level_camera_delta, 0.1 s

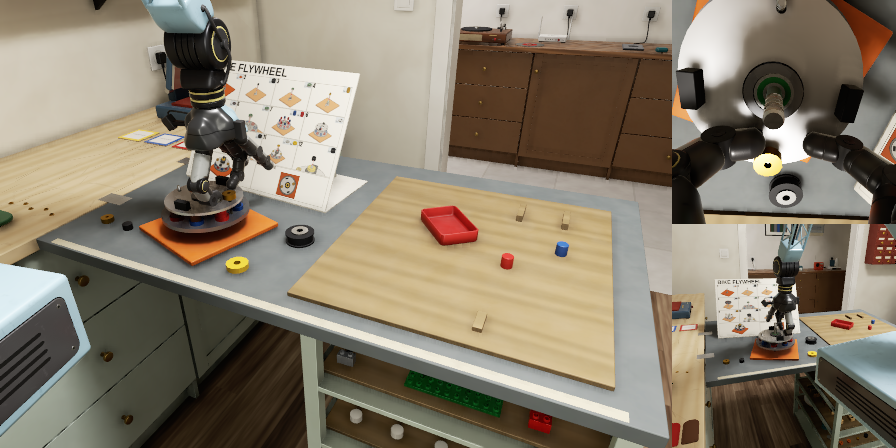R -223 391 851, 2 100 4, 37 -5 93, 31, tips 0 -28 158, 30 125 157, 0 26 160, -30 125 157. Camera 474, -1 48 88, 100 2 0

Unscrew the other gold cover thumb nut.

R536499496500500500499t500500500i500500501m500499500r500500500
